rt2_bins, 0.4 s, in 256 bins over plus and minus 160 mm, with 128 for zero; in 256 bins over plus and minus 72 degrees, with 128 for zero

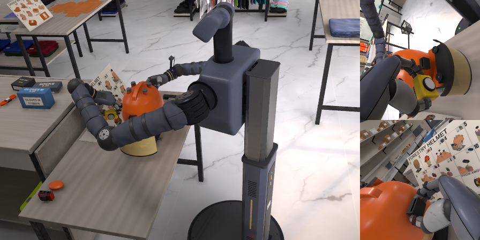R 563 -163 224, -27 95 -17, 96 27 1, 29, tips 15 23 124, 24 67 125, 5 68 125, -10 43 56, -22 42 51. L 553 164 281, 22 -27 -94, 78 63 0, 47, tips 15 -16 124, 24 -78 125, 7 -79 125, -10 -43 56, -22 -42 51. Base. Camera -478 1104 1163, 46 -67 -58, -86 -51 -9

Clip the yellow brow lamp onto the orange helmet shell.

0 128 128 128 128 128 128 217 128 128 128 128 128 128 128 128 128 128 128 128 128 128 128 76 100 122 128 128 94 169 128 128 128 128 128 128 128 128 128 128 128 128 128 128 128 128 128 128
